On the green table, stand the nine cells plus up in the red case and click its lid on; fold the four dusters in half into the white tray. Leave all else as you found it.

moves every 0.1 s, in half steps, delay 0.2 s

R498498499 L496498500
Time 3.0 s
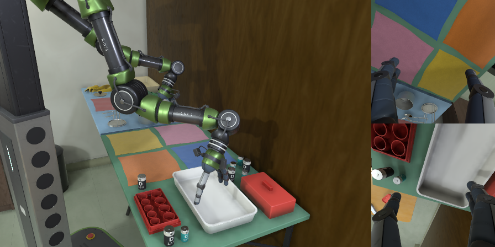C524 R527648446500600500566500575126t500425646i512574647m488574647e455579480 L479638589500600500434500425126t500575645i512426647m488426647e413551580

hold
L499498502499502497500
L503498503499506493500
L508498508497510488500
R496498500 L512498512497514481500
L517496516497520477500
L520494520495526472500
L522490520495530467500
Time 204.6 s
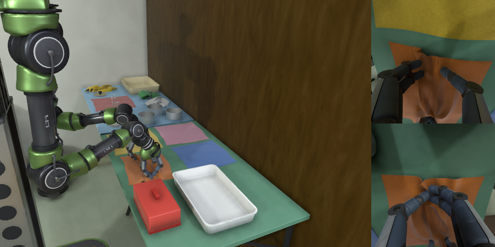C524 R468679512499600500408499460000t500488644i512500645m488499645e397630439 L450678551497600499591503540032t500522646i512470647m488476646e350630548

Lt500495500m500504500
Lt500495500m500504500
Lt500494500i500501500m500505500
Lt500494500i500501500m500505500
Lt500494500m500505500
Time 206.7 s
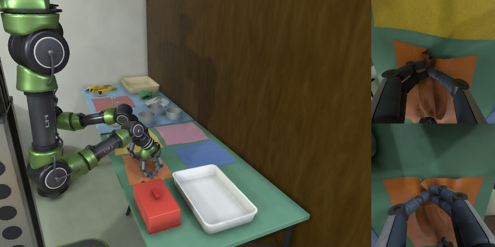C524 R468679512499600500409499460000t500488644i512499645m488499645e397630439 L450679551498600499591503540000t500498642i512479644m488485646e350630548

L490504498
L488506497
L489506495m500516494
L487506494
L486506496
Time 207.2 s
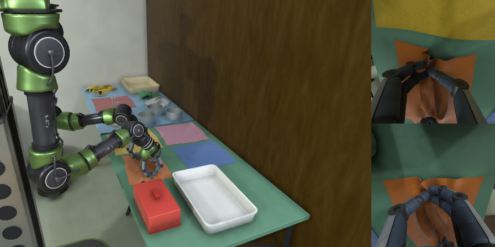C524 R468679512499600500409499460000t500488644i512499645m488499645e397630439 L449679551498600499591502540000t500498642i512480644m488485646e349630548

L486506496
L486506496
L486506496
hold
L491504496
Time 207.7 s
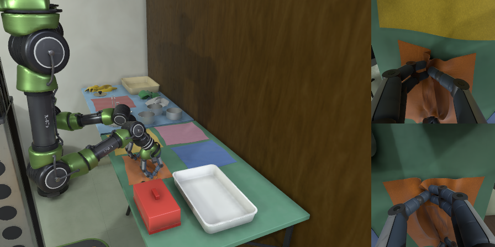C524 R468679512499600500409499460000t500488644i512499645m488499645e397630439 L448678550498600499591502540000t500498642i512480644m488485646e347630548

hold
L495506498
L494506499
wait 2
R497496497 L496498500
R497488497 L497490501
R497476497 L502478501
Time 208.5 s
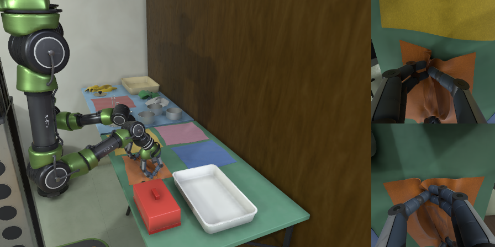C524 R468678512499600500409499460000t500488644i512499645m488499645e397630439 L447678550498600499591502540000t500498642i512480644m488485646e347630548

R498464499i500489494 L507464503501502498500
R498456499 L509456504
R498454499 L509454504m500517494
R498454499 L509454504
R500454500 L511456505
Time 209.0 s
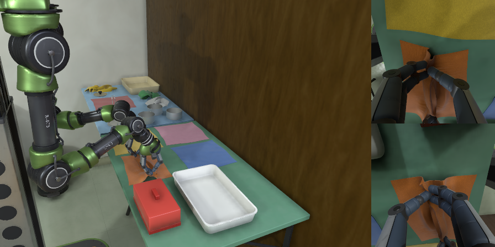C524 R468672511499600500408499460000t500488644i512499645m488499645e398630440 L449672551498600499592502540000t500498642i512481644m488485646e348630548

R500454500497502501500 L511456505
R502454501 L511454505
R501454503 L511454505
R501454503500500500500 L511454505
R500454500 L511456505
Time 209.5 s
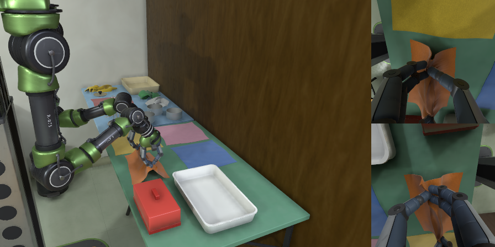C524 R468663512498600499408498461000t500488644i512499645m488499645e400630442 L451663552498600499592502540000t500498642i512481644m488485646e353630548

R502454501 L511456505
R504456502 L513456506
R507458503 L515456506
R511460505 L518458508
R516460507 L520460509
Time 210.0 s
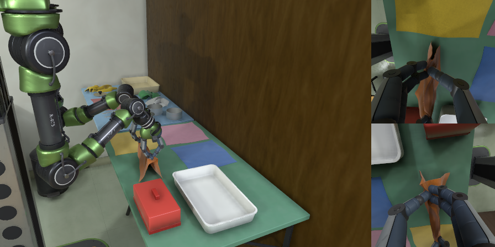C524 R469654512498600499408498460000t500488644i512499645m488499645e402631444 L454655553498600499592502540000t500498642i512481644m488485646e358631547

R520462509 L524462510
R524464510 L526464511
R526464511 L526464511
R524466510 L526466511
R522468510 L522468510
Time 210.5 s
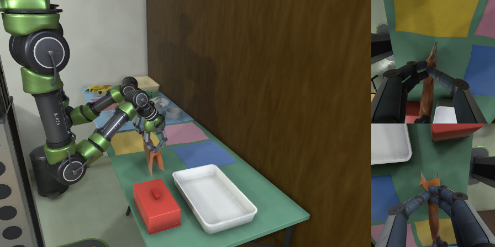C524 R474646514498600499408498460000t500488644i512499645m488499645e408630451 L459646555498600499592502540000t500498642i512481644m488485646e368630548

R516474507 L518474508
R513480506 L513480506
R507486503 L509486504
R504492502
hold
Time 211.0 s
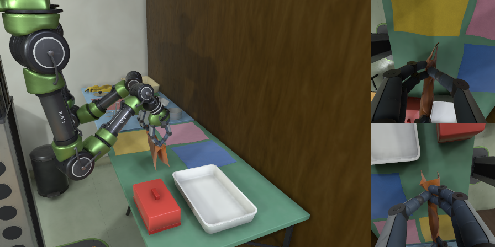C524 R478641516498600499408498460000t500488644i512499645m488499645e412630456 L463641557498600499592502540000t500498642i512481644m488485646e374629548

hold
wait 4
R511498505 L511498505
R526498511 L527498512
R548498521 L549496522
R564498528 L566498529
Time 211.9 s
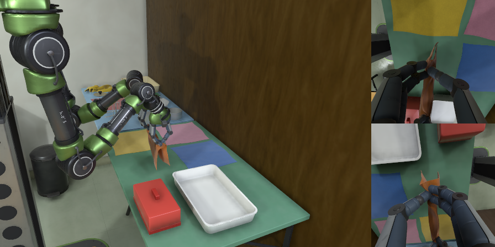C524 R479640516498600499408498460000t500488644i512499645m488499645e413629457 L465641558498600499592502540000t500498642i512481644m488485646e376629548

R575498533501500498500 L574496535
R579496534 L578496536
R579496534 L579494534
R579496534 L579496534
R579496534 L579496534
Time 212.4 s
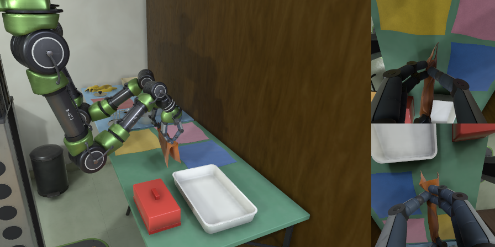C524 R491640522498600499408498460000t500488644i512499645m488499645e421627464 L477641563498600499592502540000t500498642i512481644m488485646e387626550

R579496534 L581496535
R579498534503498499500 L581498535
R579500534 L579500534
R579504534 L579504534
R579508534501500498500 L579508534
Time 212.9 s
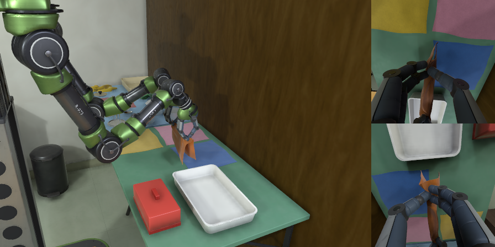C524 R508640529498600499408498460000t500488644i512499645m488499645e433622472 L494640571498600499592502540000t500498642i512481644m488485646e401620553

R577512534 L577512534
R577514534 L577514534
R577516534 L577516534
R575516533 L575516533
R568514530 L567514531
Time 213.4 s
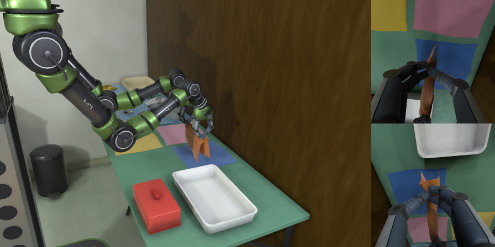C524 R524642536498600499409498460000t500488644i512499645m488499645e445614479 L511642578498600499592502540000t500498642i512481644m488485646e414612557

R555512524 L554510526
R540508518 L540506518
R526504511 L526504511
R515500506 L515502506
hold
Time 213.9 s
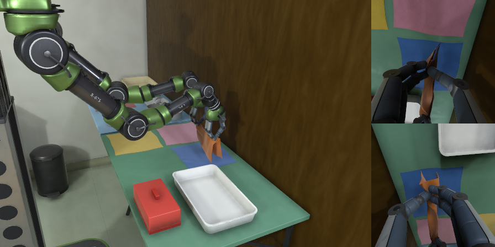C524 R538646542499600499409498460000t500488644i512499645m488499645e454605484 L524646584498600499592502540000t500498642i512481644m488485646e425603560

R500498500 L500498500501500498500
hold
hold
hold
hold
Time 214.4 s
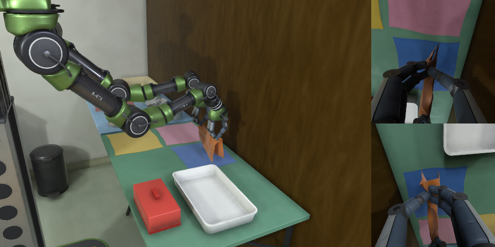C524 R540646543499600500409499460000t500488644i512499645m488499645e456604485 L526646585498600499592502540000t500498642i512481644m488485646e427601561

hold
hold
B500499500
B500493500
B500483500
B500471500
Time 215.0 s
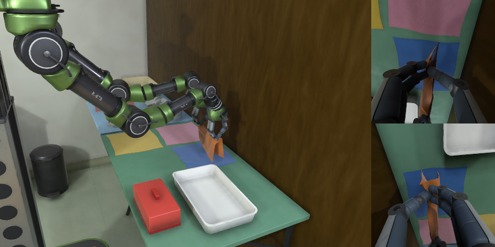C524 R540646543499600500409499460000t500488644i512499645m488499645e456604484 L527646585499600499592501540000t500498642i512481644m488485646e427601560

B500459500
B500449501
B500442501
B500438500
B500435500
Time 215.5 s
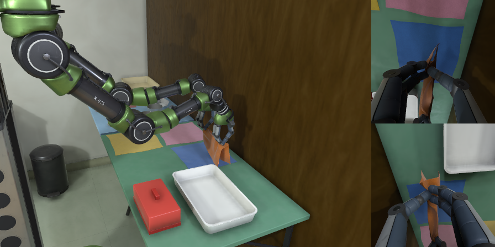C524 R548646525499600500409499459000t500488644i512499645m488499645e465604464 L534646567499600499592501540000t500498642i512481644m488485646e436601539

B500435501
B500436501
B500440500
B500445500
B500453500
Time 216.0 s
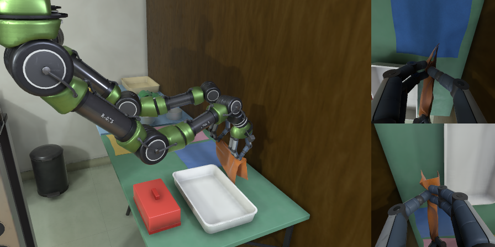C524 R560646497499600500409499459000t500488644i512499645m488499645e476604439 L546646538499600500592501540000t500498642i512481644m488485646e446601514

B500462500
B500473500
B500485500
hold
hold
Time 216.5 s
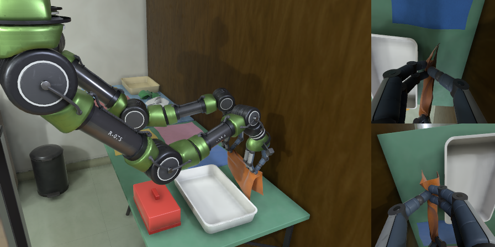C524 R570646474499600500409499459000t500488644i512499645m488499645e485604416 L556646516498600500592501540000t500498642i512481644m488485646e456601492

hold
hold
hold
hold
hold
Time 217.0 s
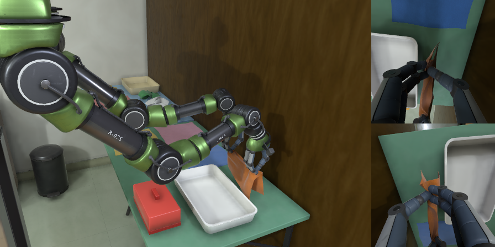C524 R570646475499600499409499459000t500488644i512499645m488499645e485604416 L556646517499600499592501540000t500498642i512481644m488485646e456601492

hold
hold
R496500494 L496500494
R495504487 L495504487
R493508477 L493508477
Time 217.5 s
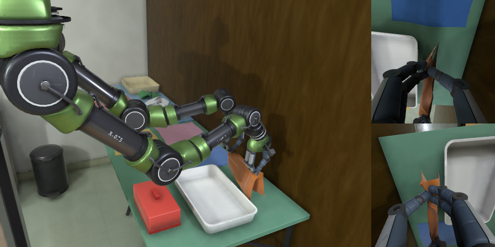C524 R570646475499600500409499459000t500488644i512499645m488499645e485604416 L556646516499600499592501540000t500498642i512481644m488485646e456601492

R491512470 L491512470
R488514467 L488514467
R488514467500502500500 L486514468
R483514469 L482512470
R480510471 L479510473
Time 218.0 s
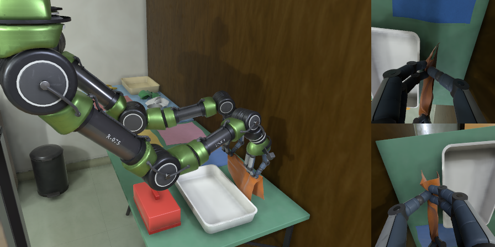C524 R569648471499600500409499459000t500488644i512499645m488499645e484607413 L555648512499600500592501540000t500498642i512481644m488485646e455603490

R474510475 L474510475
R469506480 L468506479
R464506482 L464504482
R463504484 L463504484
R462504483 L463504484
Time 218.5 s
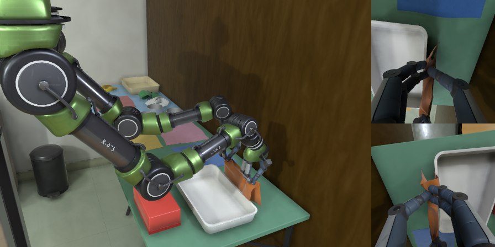C524 R565650465499600500408499460000t500488644i512499645m488499645e479612409 L551651506499600500592501540000t500498642i512481644m488485646e450607487

R463502484 L463504484
R463504484 L462506483
R463506484 L463506484
R463510484 L463508484
R463512484 L465510485
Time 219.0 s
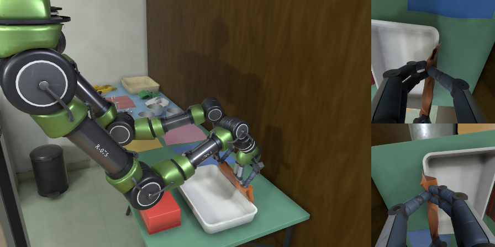C524 R557652461499600500408499460000t500488644i512499645m488499645e472617405 L543652503499600500592501540000t500498642i512481644m488485646e442614485

R465514485 L464514487
R467516486 L466518487
R467518486 L467518486
R467518486 L469520486
R469520486 L469520486
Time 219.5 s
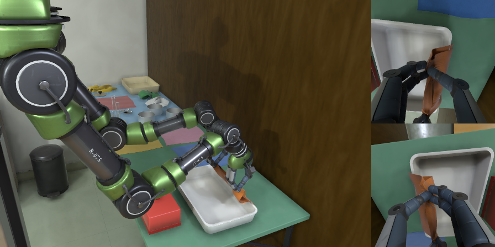C524 R551654459499600500408499460000t500488644i512499645m488499645e467620402 L537654500499600500592501540000t500498642i512481644m488485646e437617484

R471522487 L469522486
R471524487 L471522487
R473526488 L473524488
R472526490 L474526489
R474528491 L474528489
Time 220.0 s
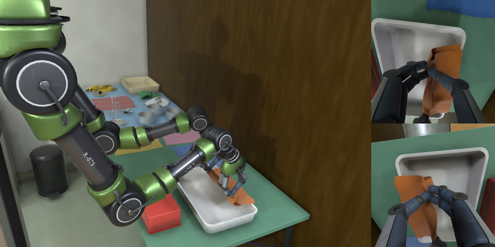C524 R545659456499600500408499460000t500488644i512499645m488499645e462623398 L531659497499600500592501540000t500498642i512481644m488485646e431621482

R474528489 L474528489
R474528489 L474528489
R474528489 L474528489
R474528489 L474528489
R474528489 L474528489
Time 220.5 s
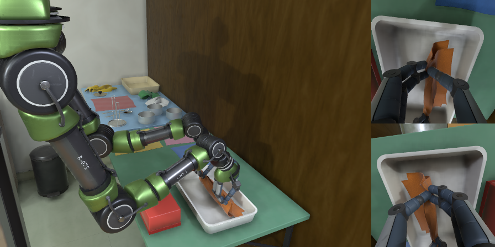C524 R540665454499600500408499460000t500488644i512499645m488499645e456626395 L526665495499600500592501540000t500498642i512481644m488485646e425623481

R476528490 L476528490
R478524490 L477524492
R482520492 L481520494
R485514494 L487514494
R489510495 L489510495
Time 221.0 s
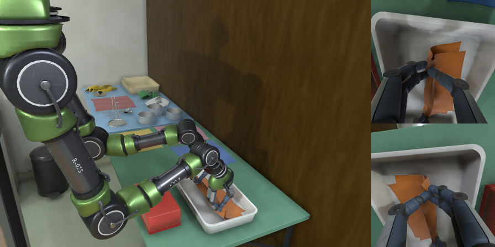C524 R535671452499600500408499460000t500488644i512499645m488499645e452627392 L521671493499600499592502540000t500498642i512481644m488485646e420625480

L493506497
R496502498
hold
hold
R496504498 L496502498
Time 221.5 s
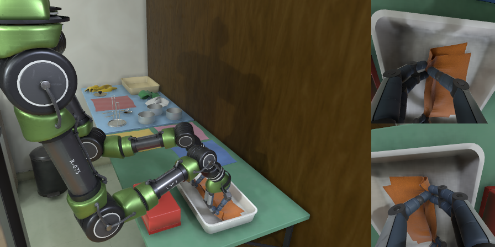C524 R533673451499600500408499460000t500488644i512499645m488499645e450628390 L519673492499600500592501540000t500498642i512481644m488485646e418626480

R493506497 L493506497
R491510496 L490508493
R489510495 L488510493
R489510495 L488510493
R489510495 L489510495
R489510495 L489510495
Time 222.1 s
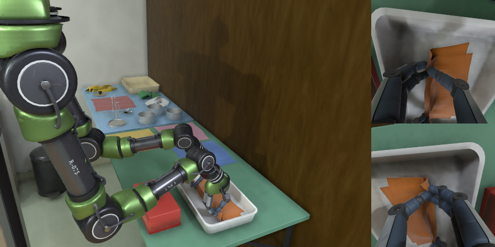C524 R532675450499600500408499460000t500488644i512499645m488499645e449628389 L518675492499600499592501540000t500498642i512481644m488485646e416627480

R491510496 L489510495
R493508497
R495504498497500501500 Lm500517493
hold
hold
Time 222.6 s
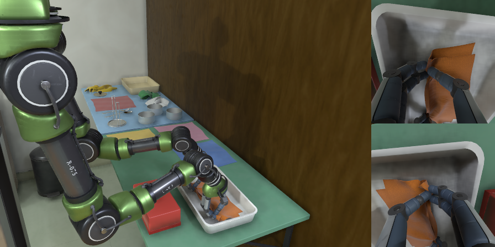C524 R530677450499600500408499460000t500488643i512499645m488499645e447629389 L516677491499600500592501540000t500498642i512481644m488485646e414627479

R498500499500500500500
hold
Rt500514493i500491495m500490494 Lt500489493i500508498m500515494
Rt500506498i500502499m500501499 Lt500502499i500505500m500508497
Rt500496501i500515502m500512501 Lt500516503i500502502m500499500
Rt500492502i500518502m500519502 Lt500521503i500500502m500496500
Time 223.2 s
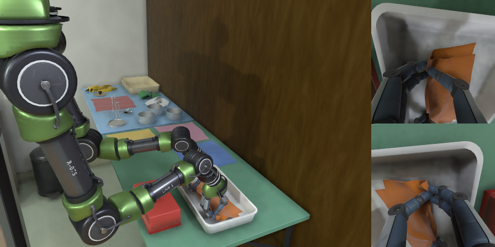C524 R530677449499600499408499460000t500488643i512500644m488499645e447629389 L516677491499600500592501540000t500499642i512481645m488486646e414627479

R498500499t500490503i500518502m500520502 Lt500520503m500494501
Rt500494502i500509501m500512501 Lt500510502
Rm500504500
Rt500499500
Lt500499500
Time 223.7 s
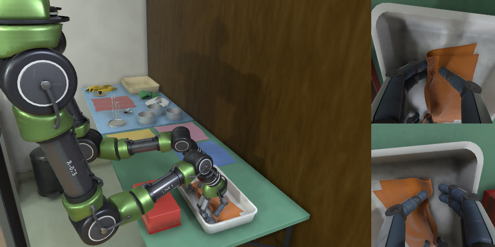C524 R530677449499600499408498460021t500481646i512519647m488519647e447629389 L516677491499600499592501540021t500520646i512482646m488482647e414627479

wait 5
Rt500499501
hold
hold
R496498498t500498500 L490500498
R495496498 L483500495
R493492497 L478496490
R490488498 L476492490
R490484498t500501500 L478484490
R489478495 L480478491
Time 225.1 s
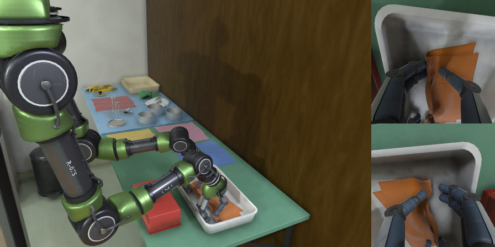C524 R530676449499600499408498460023t500479646i512519647m488519647e447629388 L514677490499600499592501540021t500520646i512482646m488482647e412628479

R487468494 L482468492
R485458494 L484458493
R493444497 L491442496
R502434501 L502430501
R522426510 L520422509
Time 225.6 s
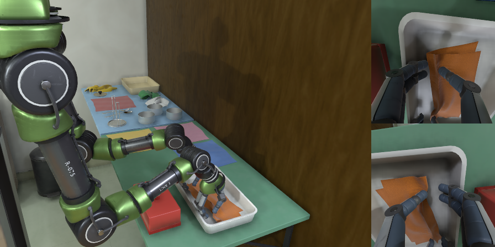C524 R527672448499600499408499460022t500480646i512519647m488519647e446629387 L510672488499600500592501540021t500520646i512482646m488482647e409628479

R540426518 L536424518
R559432526 L556432527
R566444529 L566444529
R551464522 L551464522
R527480512 L527480512
